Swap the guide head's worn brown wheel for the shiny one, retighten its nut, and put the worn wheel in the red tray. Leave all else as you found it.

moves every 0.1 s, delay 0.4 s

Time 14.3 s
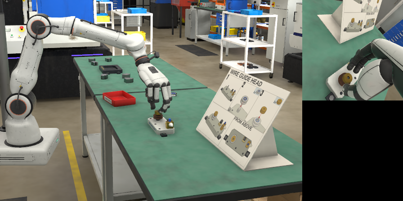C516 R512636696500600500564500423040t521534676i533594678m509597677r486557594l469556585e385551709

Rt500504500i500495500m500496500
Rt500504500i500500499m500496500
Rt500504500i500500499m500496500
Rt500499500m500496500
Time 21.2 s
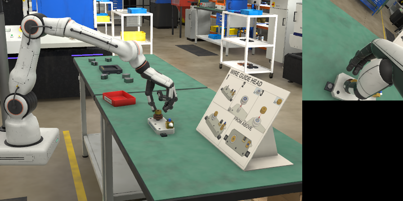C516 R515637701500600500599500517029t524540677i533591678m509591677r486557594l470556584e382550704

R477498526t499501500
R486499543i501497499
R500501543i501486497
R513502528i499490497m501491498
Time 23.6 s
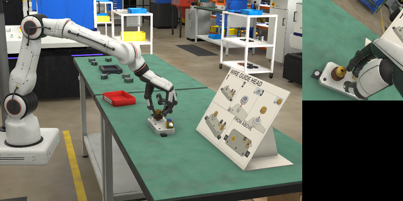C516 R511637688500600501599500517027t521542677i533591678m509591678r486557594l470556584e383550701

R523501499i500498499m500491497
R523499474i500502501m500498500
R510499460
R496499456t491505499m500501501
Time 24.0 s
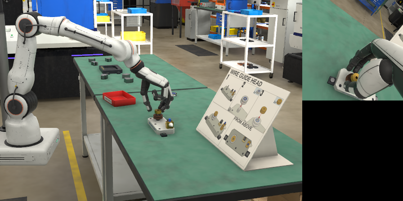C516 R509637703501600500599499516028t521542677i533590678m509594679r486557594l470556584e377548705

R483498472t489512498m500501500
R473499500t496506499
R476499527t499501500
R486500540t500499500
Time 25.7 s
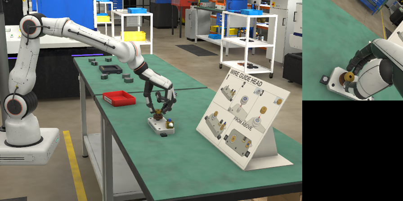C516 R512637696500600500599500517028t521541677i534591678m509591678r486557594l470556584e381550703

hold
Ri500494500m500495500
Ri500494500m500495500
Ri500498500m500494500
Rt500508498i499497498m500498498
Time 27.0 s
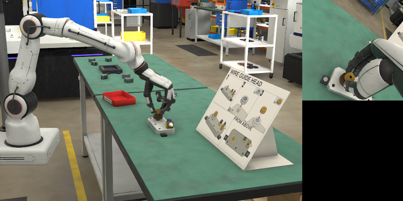C516 R512637696500600500598500520019t521543676i534584678m508584677r486557589l470557580e382550703

R499496499501486500500m500490496r499501496l500501497
R500495499501485500500
R499491500501489500500
R499483501500495500500r500502498l500501498
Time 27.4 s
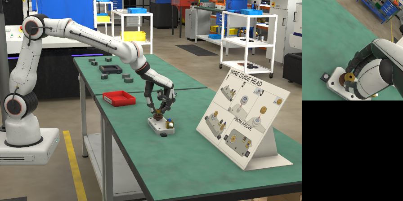C516 R512637696500600499593500536019t521543676i534583678m508584677r486558585l470558576e385551701

R494480506
R487487515
R480493526
R474497534
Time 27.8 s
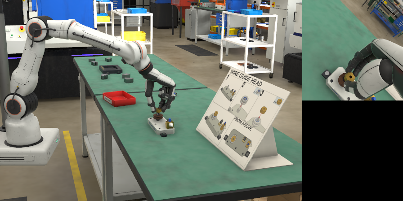C516 R512635696500600500585500553019t521543676i534584678m509584678r486558581l469559574e389552699

R470499539
R469499541
R471504537
R476512529
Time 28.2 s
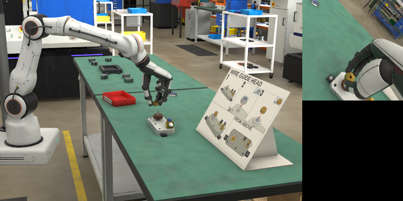C516 R507629703500600500584500554019t521543676i534584678m509584678r486560579l469560572e383550702

R484524519
R492534510
R497536503
R499527500
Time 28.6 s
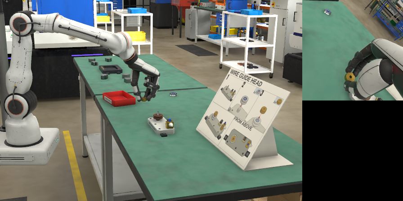C516 R495630720501600499584500554019t521543676i534584678m509584678r486560579l469560572e368547707

R499517499
R499512499
R499507499
hold
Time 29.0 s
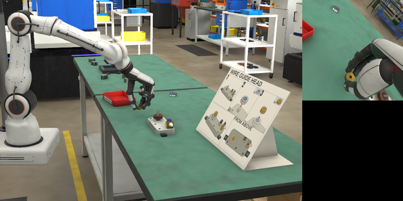C516 R491643726500600499584500554019t521543676i534584678m509584678r486560579l469560572e368547707

R499500499
hold
hold
Rt501513497i499493498m500495498
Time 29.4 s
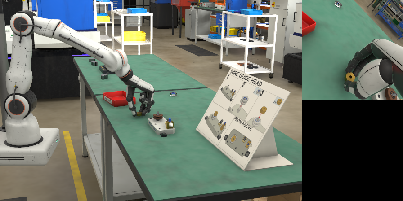C516 R491650726500600500584500554019t521543676i534584678m509584678r486560579l469560572e370547707

Rt501500500i500499500m500499500
Rt500499500i500501500m500501500
Rt500499500i500502500m500502500
Rt500499500i500502500m500502500
Rt500498500i500503500m500503500
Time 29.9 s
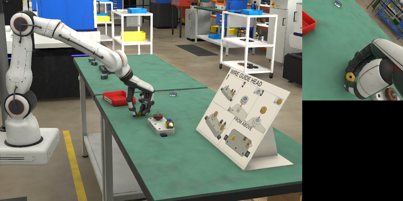C516 R491650725500600500584500554020t521543676i534584678m509584678r486560579l469560572e370547707

Rt500493500i499510500m500509500r500500504l501498504
Rt500494500r500498505l500498504
Rt500498500m500506500r500498510l501497508
Rt500502500l500499505
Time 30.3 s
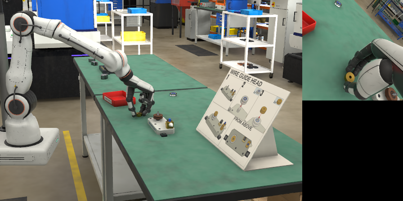C516 R491650725500600500584500554025t521540677i535586679m509587678r486560579l469560572e370547707

R500494500i500500499r500499506l500501504
R500485500r500500503l500500502
R501474497499499499500r500500503l501500502
R504465493497498497500
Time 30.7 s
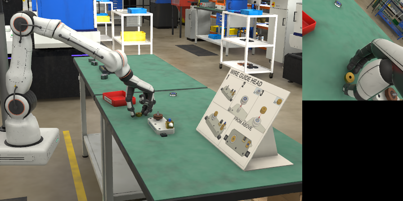C516 R491650725500600500584500554039t521535677i534596679m509596678r486558588l469557579e370547707

R506466491496498497500l501499502
R506474491496498497500
R504485493
R502493497499499499500l500499501
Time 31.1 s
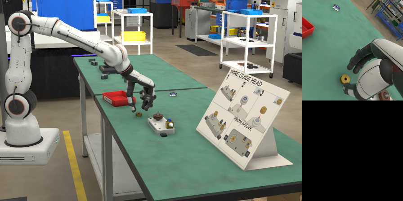C516 R491642725501600499583500555038t521537677i534596678m509596678r486557593l469557582e368547707

hold
R499500500
hold
hold
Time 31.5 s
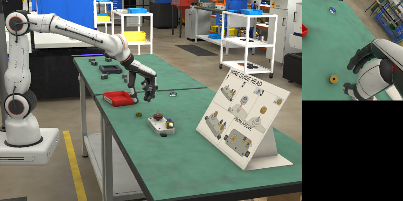C516 R494632721505600494582499557038t521537677i534596678m509596678r486557594l470556584e365547707

hold
Rt500495501i500508502m499495497
Rt500479503i497525504m498477480
Rt500461501i495540501m499470457
Rt500457497i491536497m501476443
Rt501470496i492525495m502491454
Ri494512497m501497479
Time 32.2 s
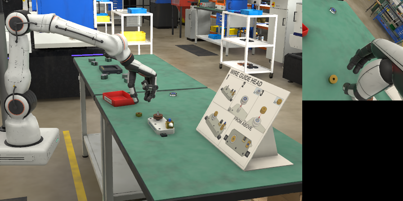C516 R494632721506600494582499558039t521536677i534598678m509595677r486557594l470555584e365547707

Rt500496499m500499492
Rm500500496
hold
Rt500501500i499497501
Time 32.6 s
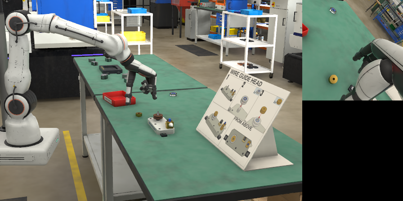C516 R494632721506600494582499558094t521488676i525644678m509562614r486557594l470555584e365547707

R502498495498499499500t500506501i499487502
R507496489496497496500t500511502i500482502
R511495483493496493500t500514501i500486501
R514495478491495492500t500513500i500491500
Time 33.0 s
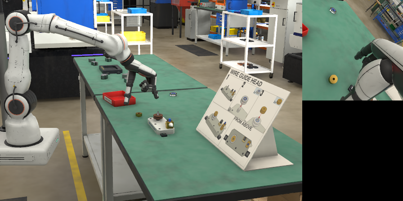C516 R494632721505600494582499558100t521484675i522648676m509562606r486557594l470555584e365547707

R516495476490494491500t500510500i500497500
R517497475489493491500t500504500i500497500
R516500475489494491500t499500500i500501500
R515502476489494490500t500506500i500494500m500500499r500500499l501501499
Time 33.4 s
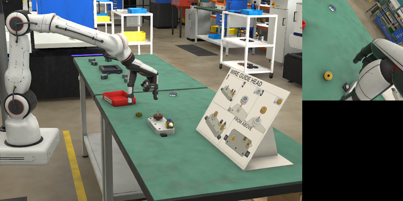C516 R497631717511599488579498561079t522496677i521630678m509562605r486557594l470555584e366547707

R514502477490494491500t500502500i500499500m500500501r500499500l501500500
R512502481492495493500t500505500i500496500m500500499
R508501488495497495500t500500499i500502500m500500501r500500501l500500501
R502500495t500499500
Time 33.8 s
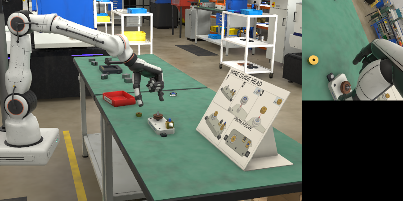C516 R506630704527592473572499569068t521505677i521626678m509562605r486557594l470555584e368547706

R499500499499500499500t500499500
hold
Ri500501500
R499500500t500505500i500497500
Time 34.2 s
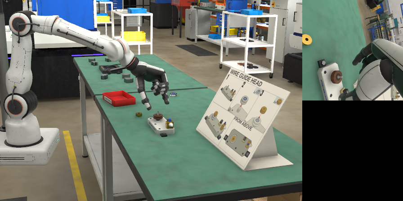C516 R511630697537587466568500574062t521509677i521623678m509562605r486557594l470555584e370547706

R499503500
R499505501t500505500i500497500
R499506501t500504500i500497500
R499506501t500504500i500497500
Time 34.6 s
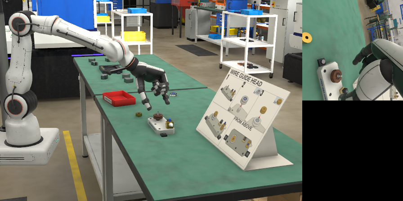C516 R511630696538586465568500574064t521508677i521625678m509562606r486557594l470555585e369547706

R499505500t500504500i500496500
R499505500t500504500i500496500
R499505500t500504500i500496500
R499505500t500504500i500496500
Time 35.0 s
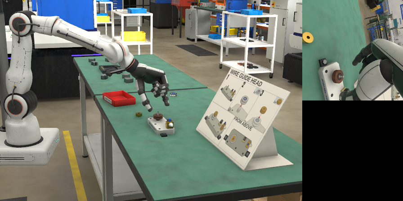C516 R511633697538586465568500574055t521514677i521621678m509562606r486557594l470555585e370547706

R499505500t500504500i500495500
R499505500t500504500i500495500
R499505500t500504500i500495500
R499505500t500504500i500494500
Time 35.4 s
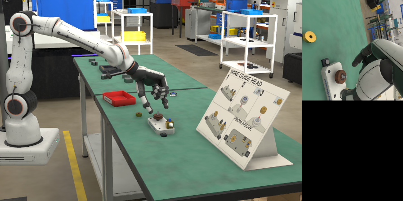C516 R511635697538586465568500574049t522519677i521616678m509562606r486557594l470555585e370547706

R499505500t500504500i500494500
R499505500t500504500i500494500
R499505500t500504500i500494500
R499505500t500504500i500494500
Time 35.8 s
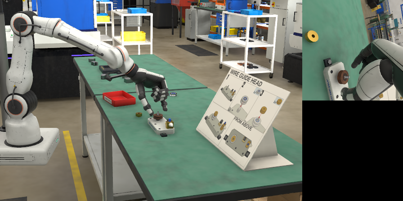C516 R511638697538586465568500574040t522524677i522609678m509562606r486557594l470555585e371547706

R499506500t500504500i500494500
R499504500t500504500i500493500
Rt500504500i500493499
Rt500504500i500493499
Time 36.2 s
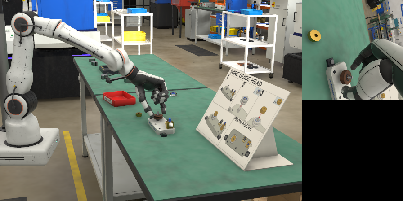C516 R511640697538586465568500574032t522529677i522603679m509562606r486557594l470555585e372548705

Rt500504500i499499500
Rt500504499i500495499m500500499r500500499l500500499
Rt501513497i502485496m500500496r500500496l500501497
Rt501522494i503476492m500499495l501500496
